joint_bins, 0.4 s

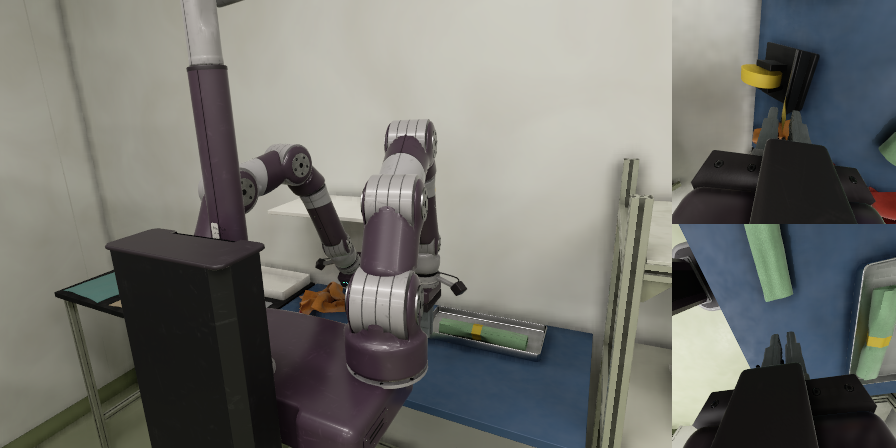R joints -10 31 17 109 0 22 -79, 415 -124 929, 0 0 -100, 100 -1 0, 10. L joints -11 25 43 87 29 -14 -109, 564 119 940, 62 0 -79, -79 -1 -62, 19. Torso joints 753. Base. Camera -503 -461 1480, 82 51 -27, 51 -86 -6

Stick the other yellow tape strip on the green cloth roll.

128 128 128 128 128 128 128 27 128 128 128 128 127 128 128 27 128 128 128 128
